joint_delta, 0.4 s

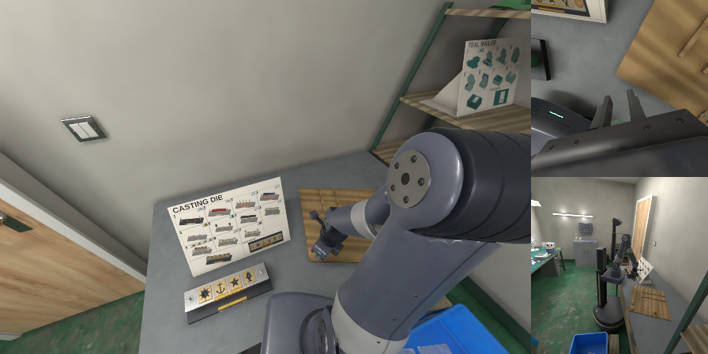R joints -1 21 128 2 31 -54, 308 8 115, 0 1 -100, 81 -59 -1, 28. Torso joints 537. Base. Head 9 45. Camera 21 166 765, 70 11 -71, 16 -99 0

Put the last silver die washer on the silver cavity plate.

R726564403484529482500 B500500500
